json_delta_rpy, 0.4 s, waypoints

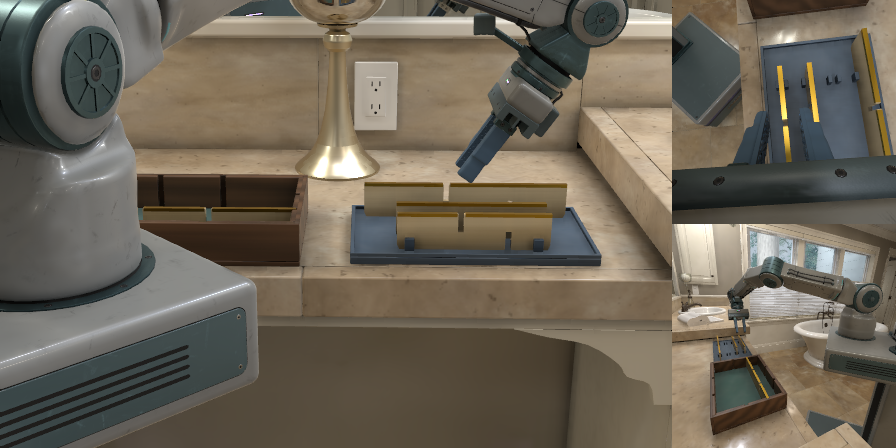R 630 57 116, -40 40 -82, 71 70 0, 29. Base. Camera -275 -705 463, 63 70 -34, 74 -67 0

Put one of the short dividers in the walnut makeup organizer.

{"arm": {"position": {"x": 3.0, "y": -2.7, "z": -2.0}, "rotation": {"roll": 0.1, "pitch": -0.1, "yaw": 1.5}}}
